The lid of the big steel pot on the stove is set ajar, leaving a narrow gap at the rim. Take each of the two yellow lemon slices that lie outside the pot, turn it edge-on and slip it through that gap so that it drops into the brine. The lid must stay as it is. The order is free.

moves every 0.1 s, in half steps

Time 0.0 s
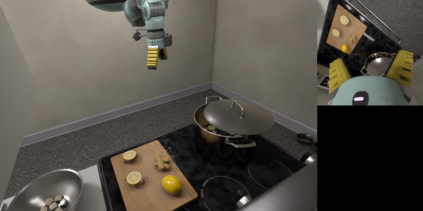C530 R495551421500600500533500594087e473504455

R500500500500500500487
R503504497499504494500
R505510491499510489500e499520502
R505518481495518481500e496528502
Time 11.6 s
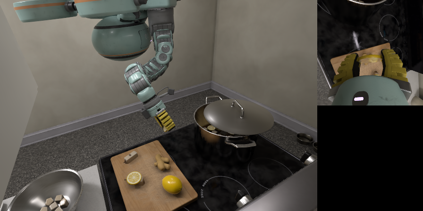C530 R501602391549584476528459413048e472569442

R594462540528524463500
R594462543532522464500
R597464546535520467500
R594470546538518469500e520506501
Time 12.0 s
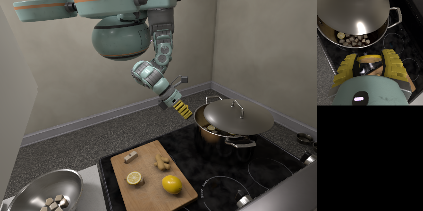C530 R521594401565574486505477403048e475571444

R587478542534514474500e522506502
R573486537531510478500
R553494527524506483500
R536496516517502485500
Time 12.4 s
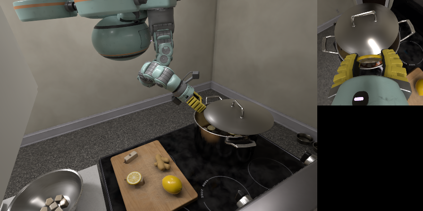C530 R534592408575566496497497400048e479573444

R521498509509500492500
R509500505
R502500501501500498500
hold
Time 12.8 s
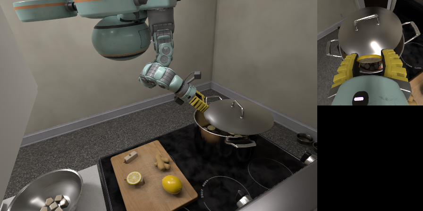C530 R536592409577564498497501400048e481574444

hold
R502514501
R502528501
R502542504
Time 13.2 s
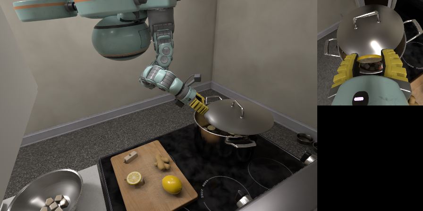C530 R537594409577564498497501400048e481576445

R500550503499500502500
R500546503
R502536501
R502524501
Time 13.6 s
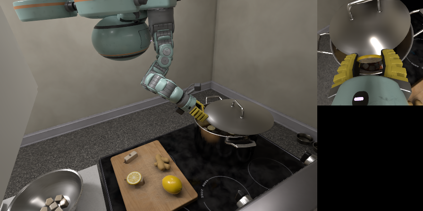C530 R537604410576564498497500400048e482581447

R500516500498500499516
hold
hold
R500500500
